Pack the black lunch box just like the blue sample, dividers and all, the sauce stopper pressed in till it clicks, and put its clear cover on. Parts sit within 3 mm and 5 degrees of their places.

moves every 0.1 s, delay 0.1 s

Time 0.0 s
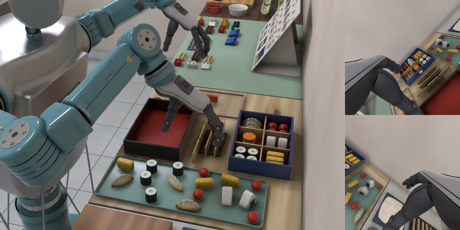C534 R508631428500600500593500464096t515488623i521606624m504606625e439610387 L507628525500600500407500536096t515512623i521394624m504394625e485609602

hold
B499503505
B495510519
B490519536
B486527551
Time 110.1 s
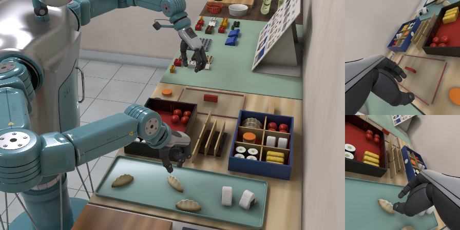C534 R500680458500600500580500560007t515531625i516562626m506543574e426623397 L516671585500600500428500569040t515480624i521426625m504426625e448627652

R500519500
R500521500
R500518500
R500511500
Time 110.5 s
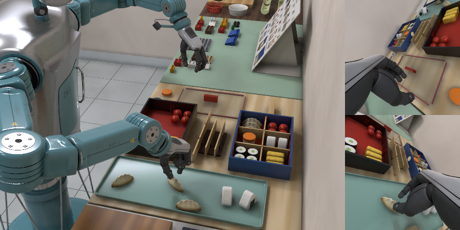C534 R500687458500600500580500560007t515531625i516562626m506543574e427624397 L516671585500600500428500569040t515480624i521426625m504426625e448627652

R500505500
hold
hold
Rt500504500i500496500
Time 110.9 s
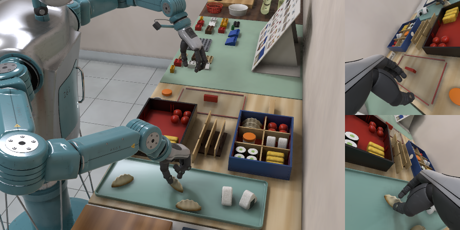C534 R500690458500600500580500560007t515531625i516562626m506543574e428625397 L516671585500600500428500569040t515480624i521426625m504426625e448627652

Rt500506500i500494500
Rt500506500i501494500
Rt500506500i501493500
Rt500502499i500497499
Rt501504498i501495498m500500498
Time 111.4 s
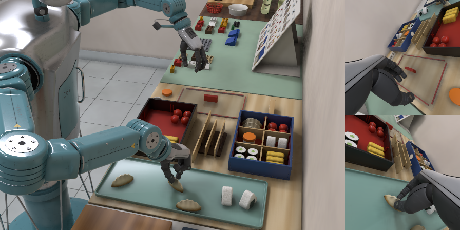C534 R500690458500600500580500560000t515536625i516557626m506543574e428625397 L516671585500600500428500569040t515480624i521426625m504426625e448627652

Rt501504498i501495497m500500497
Rt501506498i501498498m500500497
Rm500500497
hold
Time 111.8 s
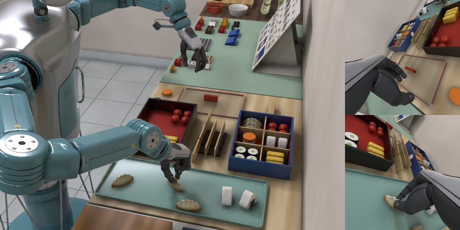C534 R500690458500600500580500560000t515535624i516555626m506544572e428625397 L516671585500600500428500569040t515480624i521426625m504426625e448627652

Rt500504499m500500497
R500499500
R500493500499500500500
R500485500
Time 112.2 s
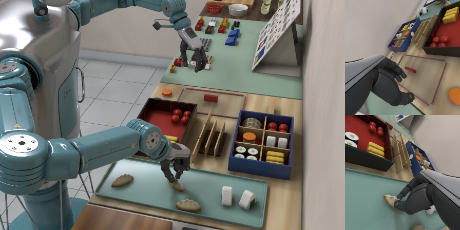C534 R500689458500600500580500560000t515536624i517556625m506544569e428625397 L516671585500600500428500569040t515480624i521426625m504426625e448627652

R499473502
R499465506501499500500
R497468518502496499500
R495478532504493498500
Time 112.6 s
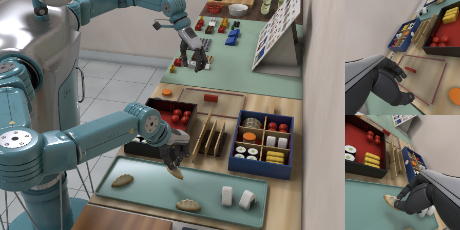C534 R499677460501600500579499561000t515536624i517556625m506544568e427622397 L516671585500600500428500569040t515480624i521426625m504426625e448627652

R492489546506490497500e518495508
R491496554507488496500e523496511
R490500558507488495500e527500514
R489500559507488495500e529503516
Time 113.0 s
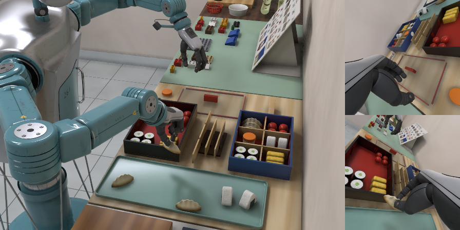C534 R496673481505599509569490572000t515536624i517556625m506544568e434620400 L516671585500600500428500569040t515480624i521426625m504426625e448627652

R490501559507487496500e532505520
R491500558508487496500e532507523
R490500558508487495500e532510526
R490501558507488495500e532512529
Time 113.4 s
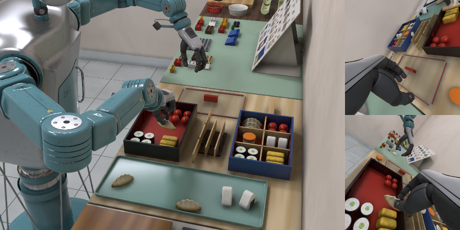C534 R492673507509597521553478582000t515536624i517556625m506544568e447622408 L516671585500600500428500569040t515480624i521426625m504426625e448627652

R491501558507488495500e531514533
R490500556507488496500e528515534
R491501551507489496500t502504499e524515534
R493503543506491496500
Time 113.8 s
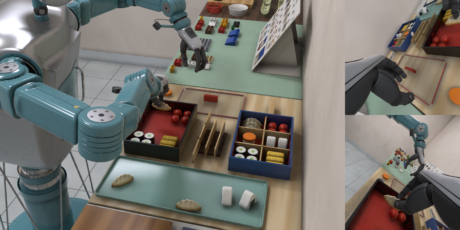C534 R488673532510594532536467587000t515536624i517556625m506544568e461627422 L516671585500600500428500569040t515480624i521426625m504426625e448627652

R495510531504493497500
R497516519503496498500
R499516508502498499500
R500511502
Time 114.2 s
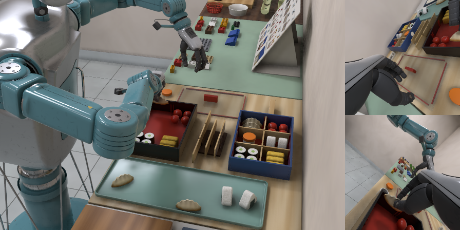C534 R486678544511592538527461588000t516536624i517556625m506544568e467634433 L516671585500600500428500569040t515480624i521426625m504426625e448627652

R500506500
hold
hold
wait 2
R500505499499498498500
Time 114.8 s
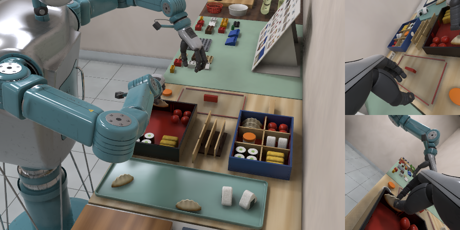C534 R486680544511592538526460588000t516536624i517556625m506544568e467637433 L516671585500600500428500569040t515480624i521426625m504426625e448627652

R500510499499497496500
R500514500499497497500
R500516501
R500513502
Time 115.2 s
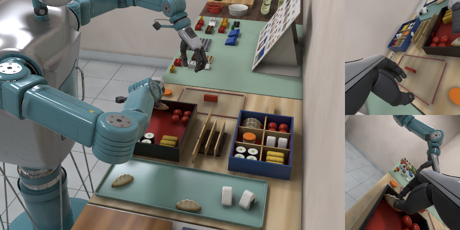C534 R487684544513592537522461589000t516536624i517556625m506544568e466638433 L516671585500600500428500569040t515480624i521426625m504426625e448627652

R500509502t500503499i500498499
R500504501t500501500i500499500
Rt500499500i500501500
Rt500498500i500501500
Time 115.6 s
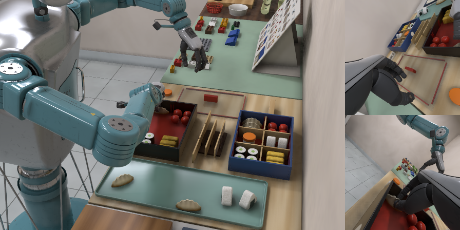C534 R487688544513592537522461589000t516536624i516556625m506544568e466641434 L516671585500600500428500569040t515480624i521426625m504426625e448627652

Ri500501500
Ri500501500
Ri500502500m500500501
R500496500m500500502
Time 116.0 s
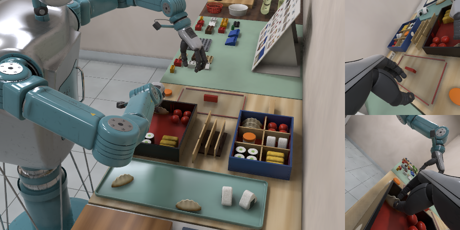C534 R487688544513592537522461589001t516534624i517557625m506544568e466641434 L516671585500600500428500569040t515480624i521426625m504426625e448627652

R500492500t499500500i499501500
R500489500i499501500m500500502
R500487500m500500502
R501488500m500500502
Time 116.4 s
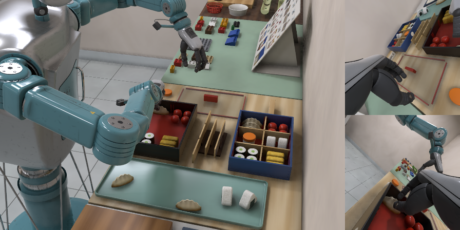C534 R486685544513592537522461589002t515534624i516559625m506544570e467639434 L516671585500600500428500569040t515480624i521426625m504426625e448627652

R500492500m500500502
R500496500500500499500m500500502
Rm500500502
hold
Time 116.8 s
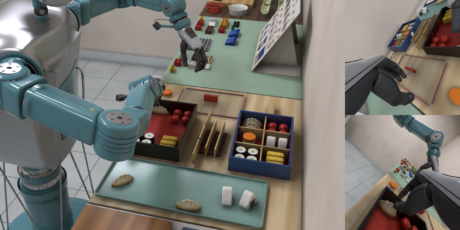C534 R487682544513592537522461589002t515534624i516559625m506543573e467637434 L516671585500600500428500569040t515480624i521426625m504426625e448627652

hold
R500494500
R499489498t500497500i500503500
R497490490498497500500
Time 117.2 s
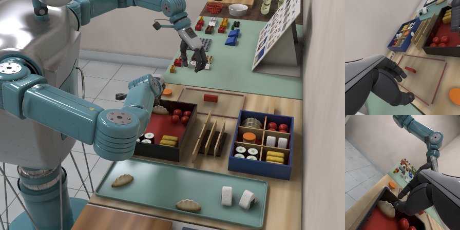C534 R487680544514592537521461589002t515534624i516559625m506543574e467636434 L516671585500600500428500569040t515480624i521426625m504426625e448627652

R495495481497495500500e497468488
R493498474496493500500e494461485
R491500470496492500500
R492500469495492500500e489460487
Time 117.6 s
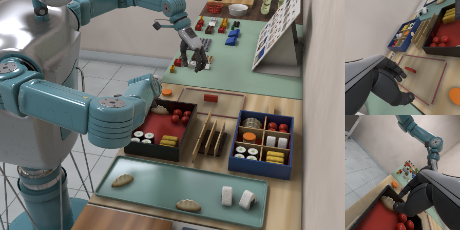C534 R484678535511593534514465593006t515531624i516562625m506544574e466624429 L516671585500600500428500569040t515480624i521426625m504426625e448627652

R492501466494492500500e485483481
R491501462494490500500
R487501457494488501500
R485500452493486501500
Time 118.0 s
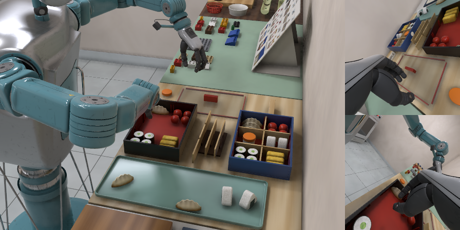C534 R480678520507596528502472596007t515531624i516562625m506544574e459617420 L516671585500600500428500569040t515480624i521426625m504426625e448627652

R484501447492485500500e469509471
R484502444491485500500e468502473
R484501443491485500500e469500478
R484501443491484500500e470500481
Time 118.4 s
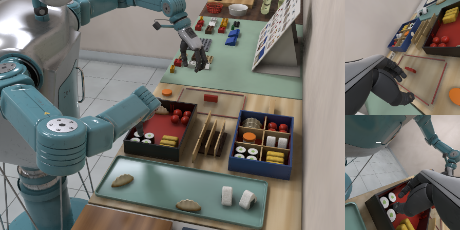C534 R473679497503598518481483597007t515531624i516562625m506544574e445622407 L516671585500600500428500569040t515480624i521426625m504426625e448627652

R485502444491485500500e472499484
R486502448491487500500
R488501454492488500500
R490501463493490500500
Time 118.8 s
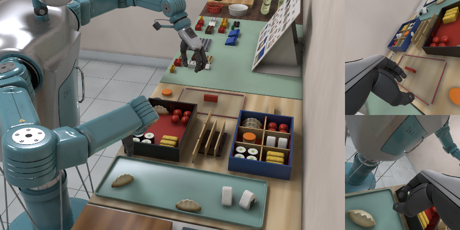C534 R466679474501600507462494592007t515531624i516562625m506544574e432622399 L516671585500600500428500569040t515480624i521426625m504426625e448627652

R493501472494492501500
R496501481496495501500
R498501488497497500500
R498500494
